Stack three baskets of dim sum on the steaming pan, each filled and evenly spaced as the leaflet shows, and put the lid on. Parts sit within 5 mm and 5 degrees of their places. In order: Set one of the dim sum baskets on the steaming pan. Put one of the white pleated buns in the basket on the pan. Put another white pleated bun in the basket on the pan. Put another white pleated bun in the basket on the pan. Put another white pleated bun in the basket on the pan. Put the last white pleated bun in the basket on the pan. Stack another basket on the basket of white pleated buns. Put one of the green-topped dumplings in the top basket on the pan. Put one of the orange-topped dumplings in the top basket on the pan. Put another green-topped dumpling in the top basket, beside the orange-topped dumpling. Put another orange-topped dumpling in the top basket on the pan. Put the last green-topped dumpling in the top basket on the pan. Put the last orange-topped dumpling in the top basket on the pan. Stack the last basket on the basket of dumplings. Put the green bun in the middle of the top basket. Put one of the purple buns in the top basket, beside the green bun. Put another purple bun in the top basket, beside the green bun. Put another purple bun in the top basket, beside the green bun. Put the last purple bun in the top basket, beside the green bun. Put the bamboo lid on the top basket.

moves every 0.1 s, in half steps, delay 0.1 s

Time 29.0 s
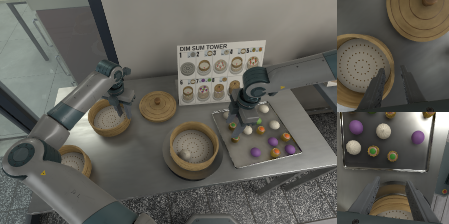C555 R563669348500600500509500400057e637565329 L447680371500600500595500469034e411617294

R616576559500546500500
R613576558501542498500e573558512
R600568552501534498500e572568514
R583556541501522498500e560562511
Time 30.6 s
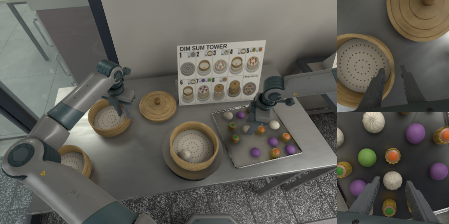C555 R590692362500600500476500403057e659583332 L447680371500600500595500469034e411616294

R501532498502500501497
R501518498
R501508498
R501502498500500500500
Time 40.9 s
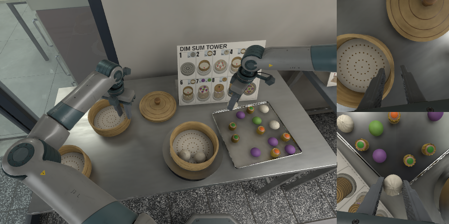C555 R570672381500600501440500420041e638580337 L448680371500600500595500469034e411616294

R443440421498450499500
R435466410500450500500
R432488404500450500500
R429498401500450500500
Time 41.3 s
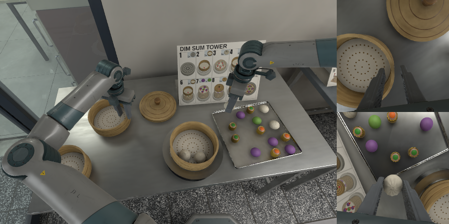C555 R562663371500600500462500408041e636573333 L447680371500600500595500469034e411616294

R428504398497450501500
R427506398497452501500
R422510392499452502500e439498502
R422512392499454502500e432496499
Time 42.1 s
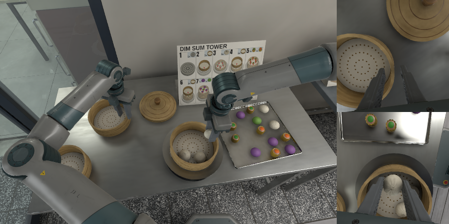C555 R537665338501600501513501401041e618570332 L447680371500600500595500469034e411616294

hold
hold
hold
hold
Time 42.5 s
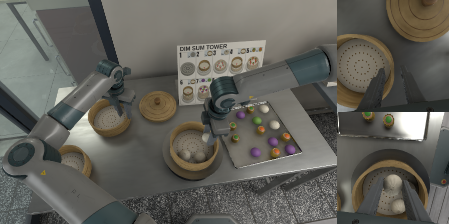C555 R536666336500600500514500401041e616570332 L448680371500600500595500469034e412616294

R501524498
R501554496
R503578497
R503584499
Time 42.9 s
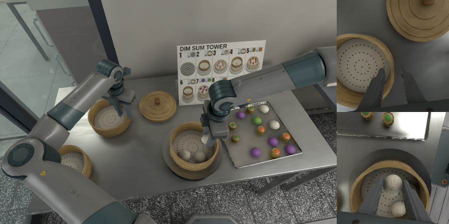C555 R535671335500600500514500401041e616572333 L448680371500600500595500469034e411616294

R501570498
R501550496500500500510
R501526496500498500504
hold
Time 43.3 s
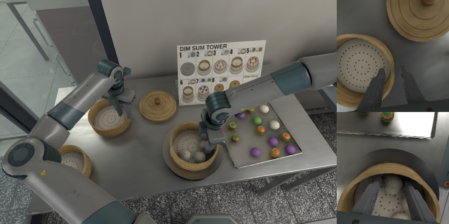C555 R535682335500600500514500401051e613578336 L448680371500600500595500469034e411616294

R503502499500500500506
hold
hold
hold
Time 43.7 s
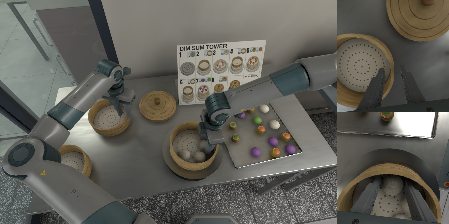C555 R535683335500600500514500401054e613579337 L448680371500600500595500469034e411616294

hold
R503470499
R503440499e508468486
R508404501
R518388503502498501504
R550408515
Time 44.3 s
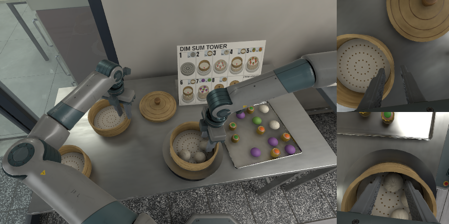C555 R536676336500600500514500401054e614575335 L448680371500600500595500469034e411616294

R585442529500496500500
R613486540
R625516543498496499500e611518501
R627536544500496500500
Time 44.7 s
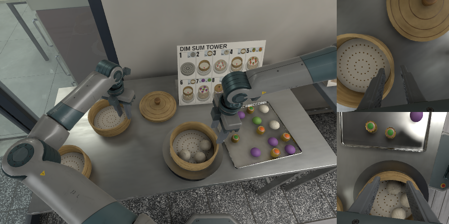C555 R544664339500600501516501401058e628570333 L447680371500600500595500469034e412616294

R626542541501494498500
R625544543501494498500
R625546543
R627546544500496500500e601542489
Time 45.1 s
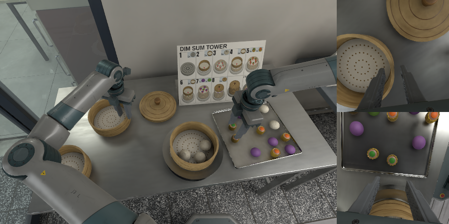C555 R566670347500600500519500402058e646575332 L448680371500600500595500469034e411617294

R627542544500494500500
R627540544
R627538544501494498500
R629534545e590540469
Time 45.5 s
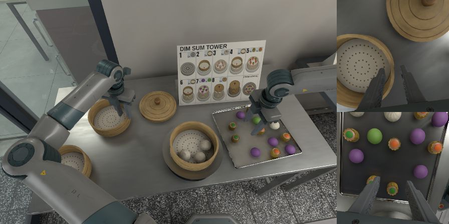C555 R587678355499600500522500402058e664581330 L448680371500600500595500469034e411616294

R631532545501496498500e584536467
R631530545500496500500e581536463
R627528544500494500500
R612522538
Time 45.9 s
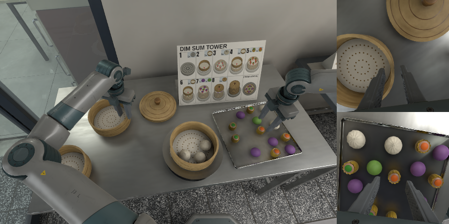C555 R605683362500600500524500403058e678588324 L448680371500600500595500469034e411616294

R593518531
R559510519
R530506510
R510500502
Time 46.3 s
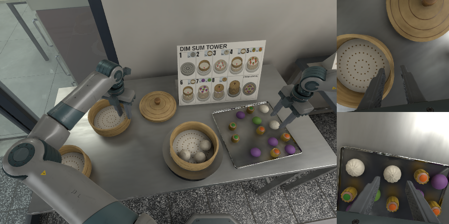C555 R623687368499600500526500403058e688593319 L448680371500600500595500469034e411616294

hold
hold
hold
R501520498
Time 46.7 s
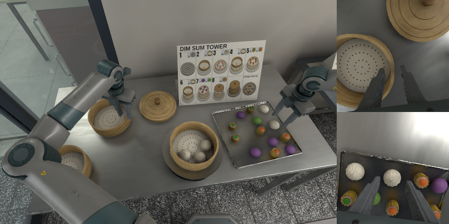C555 R625687369500600500526500403058e689593319 L448680371500600500595500469034e411616294

R500540500
R500554500e489526517
R502554501500500500497
R501544498502500501496
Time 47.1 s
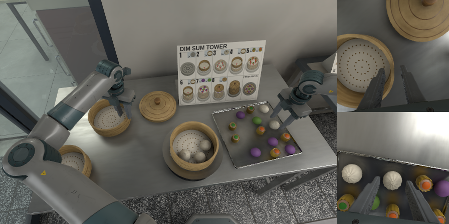C555 R624692369500600500526500403058e688595320 L448680371500600500595500469034e411616294

R501534498502500501497
hold
hold
hold
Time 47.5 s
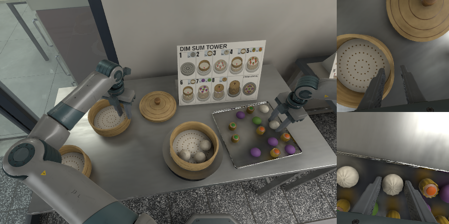C555 R624699369500600500526500403051e687598321 L448680371500600500595500469034e411617294

R501500498500500500497
hold
R503498499500500500497
R503498499
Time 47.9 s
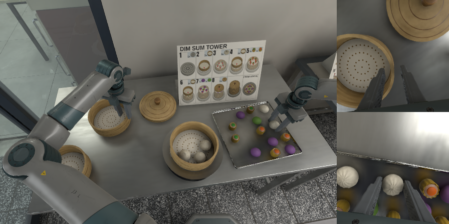C555 R624699369500600500526500403048e687598321 L448680371500600500595500469034e411617294

R503498499500500500497
R501498498
hold
R501498498500500500497
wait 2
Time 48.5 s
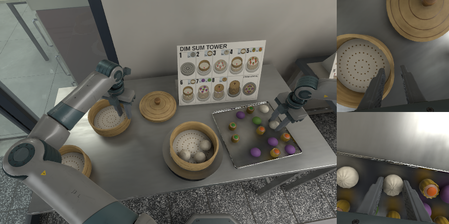C555 R624699369500600500526500403042e687599321 L448680371500600500595500469034e411617294

R501470498
R497440497
R475410492500492500497
R446402485500484500496e470446505
R414408479500472500508e447444520
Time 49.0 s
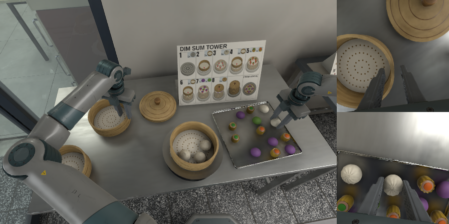C555 R624694369500600500526500403041e688595320 L448680372500600500595500469034e411617294

R392420474500464500500e430448530
R380434472500458500508
R374438470500456500500
R373442467500454500500
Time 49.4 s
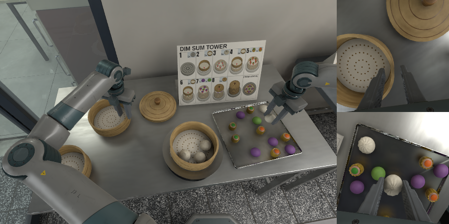C555 R608678366500600500543500410039e678586323 L448680371500600500595500469034e411616294

R373444467500452500500e406470536
R373446469499452502500e401472534
R373448469499452502500e399474531
R371454468499452502500e396480530
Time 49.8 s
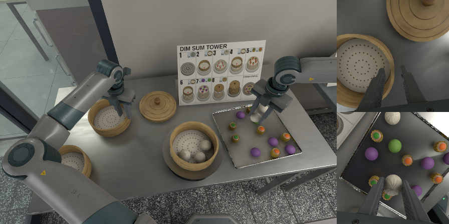C555 R590670361501600500563500422039e663581329 L448680371500600500595500469034e411616294

R371462468500452500500
R367472467500452500500
R364480468499452502500
R362490467499454502500e379508523
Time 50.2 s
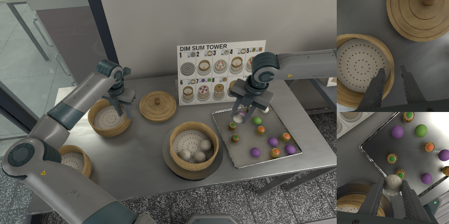C555 R566663356501600500583499445039e646577334 L448680371500600500595500469034e411616294

R363500465501454503500e374512519
R363512465501456503500e371518516
R367520467501460503500
R383520471501468503500
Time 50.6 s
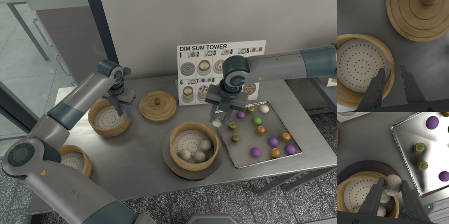C555 R543662351500600500595500468039e626579337 L448680371500600500595500469034e411616294

R404518475502480501500
R440510483
R470504490502496501500
R491498496499498502500
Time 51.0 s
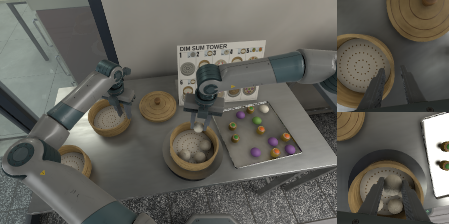C555 R526666347501600500598499482039e609582338 L447680371500600500595500469034e411616294

hold
R503498499
hold
R501514498
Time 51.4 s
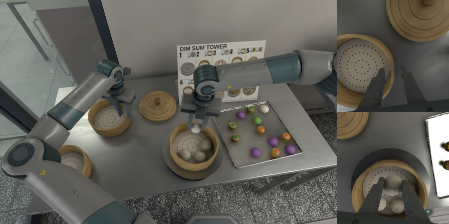C555 R525666347500600500599500483039e608583338 L448680371500600500595500469034e411616294

R501540498
R503566499
R503582499
R503578497502500501500e489540511
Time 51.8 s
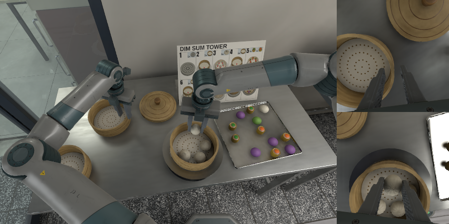C555 R525671347500600500599500483039e608586339 L448680371500600500595500469034e411616294

R501560496
R501536496502500501510
R501516496500500500504
R503506499500500500497
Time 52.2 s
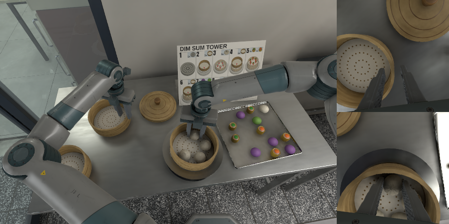C555 R525682347500600500599500483049e607591340 L448680371500600500595500469034e411617294

hold
R503500499500500500507
hold
hold
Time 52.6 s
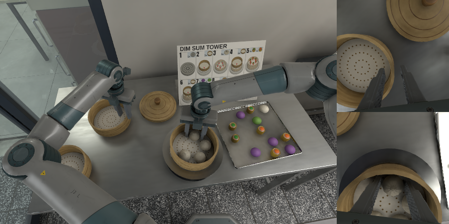C555 R525683347500600500599500483053e606592340 L448680371500600500595500469034e411617294

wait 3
R501470498
R503438499
R506402500
R517386505500502500504
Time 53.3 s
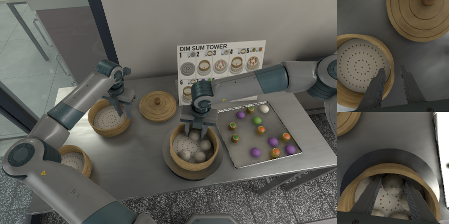C555 R525680347500600500599500483053e607590340 L448680372500600500595500469034e411617294

R546398518500504500500
R580424536500506500500e574462493
R607460549500506500500
R622488557500508500500
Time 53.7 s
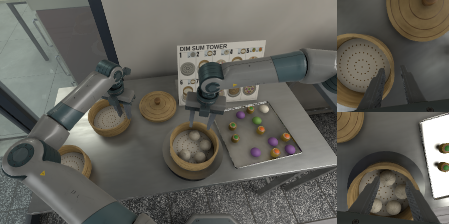C555 R530663349500600500598500481057e614582338 L447680371500600500595500469034e411617294

R625508558500508500500
R625518558500510500500
R625520558500510500500e600520497
R625522558500510500500
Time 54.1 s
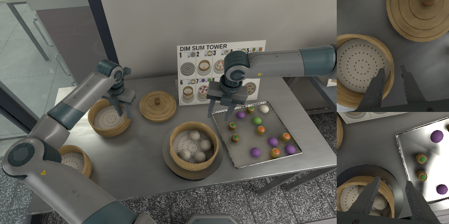C555 R550663359499600500597501477057e632582338 L448680371500600500595500469034e411616294

R626522556501508498500
R626526556501508498500
R625530558501510498500
R623534558500510500500e579532486
